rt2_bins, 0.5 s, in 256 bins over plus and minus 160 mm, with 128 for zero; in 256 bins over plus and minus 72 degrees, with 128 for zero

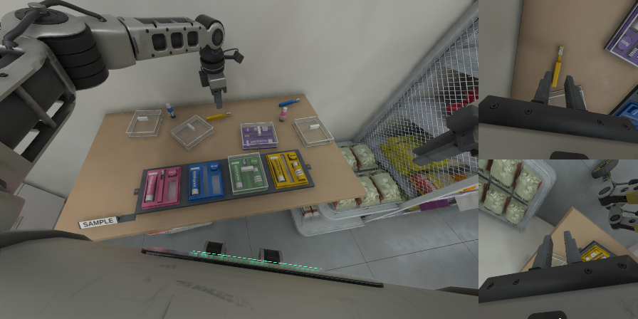R 364 -377 136, 7 16 -98, -91 42 0, 21. L 587 142 66, 5 1 -100, -92 -40 -5, 24. Base. Head 7 56. Camera 110 9 431, 55 7 -83, 12 -99 0

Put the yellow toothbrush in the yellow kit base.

0 128 128 128 128 128 128 205 127 135 112 127 132 131 199 128 128 128 128 128
